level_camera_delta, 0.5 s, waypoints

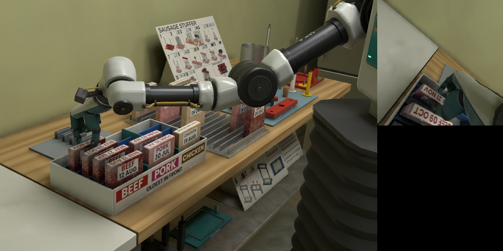R -228 522 1088, 2 100 -1, -81 2 58, 20, tips 15 22 124, 15 69 126, 7 45 65, -10 41 58, -22 41 53. Base. Camera 638, 2 39 92, 100 -6 0

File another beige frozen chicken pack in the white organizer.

R510460550500498500499t500500500i500502500m499499509r500499507l501498506 B500500500
